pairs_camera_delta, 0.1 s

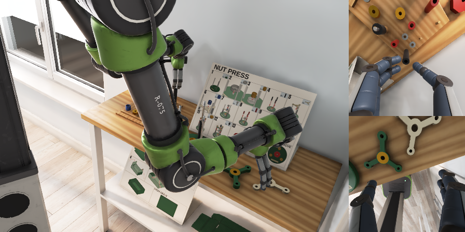R 233 174 991, -7 83 55, 62 46 -63, 126, tips 0 -75 146, 12 74 147, -12 74 147. L 6 -148 1417, -7 84 54, -12 -55 83, 24, tips 0 21 145, 12 -20 147, -12 -20 147. Base. Camera 770, 7 -84 -55

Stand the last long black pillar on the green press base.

R: position x=+0 y=+0 z=+0 rotation rx=+0.0 ry=+0.0 rz=-0.1 index index_x=+0 index_y=+0 index_z=+0 | L: position x=-1 y=+21 z=+13 grip=+1 thumb thumb_x=+0 thumb_y=+0 thumb_z=+0 index index_x=+0 index_y=+0 index_z=+0 middle middle_x=+0 middle_y=+0 middle_z=+0 | base forward=+0 left=+0 turn_left=+0.0
